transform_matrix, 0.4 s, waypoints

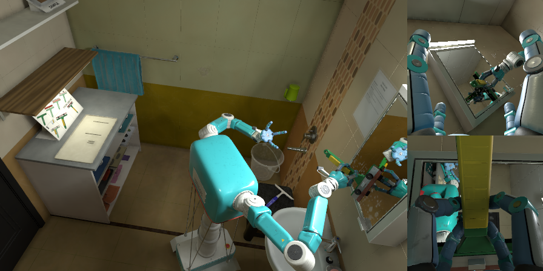R 466 -374 651, 98 18 3, 11 -68 72, 38, tips 0 -25 121, 25 0 122, 0 26 122, -25 0 121. L 336 27 565, -11 -70 70, -99 6 -9, 126, tips 0 73 123, 73 0 123, 0 -73 123, -73 0 123. Base. Camera -511 -802 1541, 32 66 -68, 92 -37 7
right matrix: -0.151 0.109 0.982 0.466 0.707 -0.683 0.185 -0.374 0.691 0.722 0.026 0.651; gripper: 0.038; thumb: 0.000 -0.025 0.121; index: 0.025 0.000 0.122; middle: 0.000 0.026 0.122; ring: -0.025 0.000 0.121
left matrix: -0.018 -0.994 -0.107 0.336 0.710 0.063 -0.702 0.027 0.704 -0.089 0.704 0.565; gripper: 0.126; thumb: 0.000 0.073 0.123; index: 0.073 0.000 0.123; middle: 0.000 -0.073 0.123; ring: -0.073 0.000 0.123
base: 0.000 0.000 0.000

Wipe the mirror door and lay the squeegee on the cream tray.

right matrix: -0.157 0.112 0.981 0.483 0.703 -0.685 0.190 -0.348 0.693 0.720 0.029 0.651; gripper: 0.023; thumb: 0.000 0.003 0.103; index: -0.015 -0.007 0.089; middle: -0.002 -0.009 0.101; ring: 0.013 -0.007 0.095
left matrix: -0.018 -0.994 -0.107 0.336 0.709 0.063 -0.702 0.027 0.704 -0.089 0.704 0.565; thumb: 0.000 0.072 0.123
